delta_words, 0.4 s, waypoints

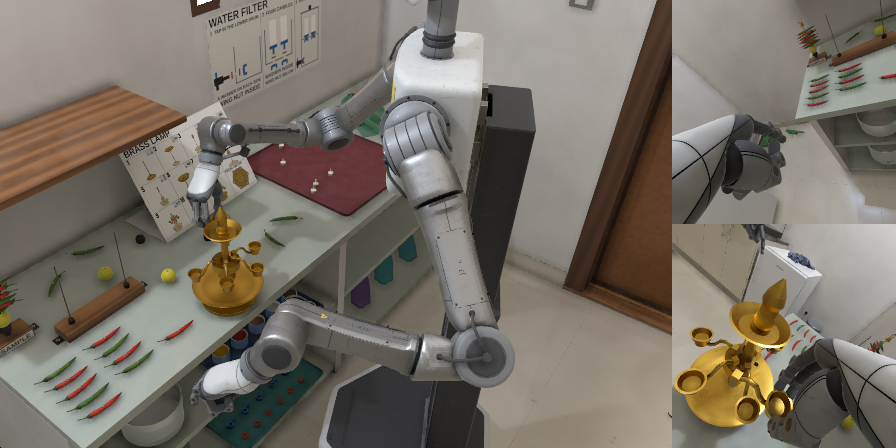R -305 997 1350, 10 100 0, -41 4 -91, 29, tips 15 29 134, 26 74 135, 7 74 135, -11 47 60. L -178 986 732, 0 100 0, 100 0 -3, 0, tips 27 -85 102, 31 -119 131, 6 -43 70, -11 -41 64. Base. Camera 1189, 1 60 80, 100 -2 0

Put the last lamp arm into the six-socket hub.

R left 39 down 11 near 64 ccw 5 close 15t500528491i497485496m500489497r500500500 L right 0 tipaway 0t500501501i500501500m501500499r500500501 B500500500
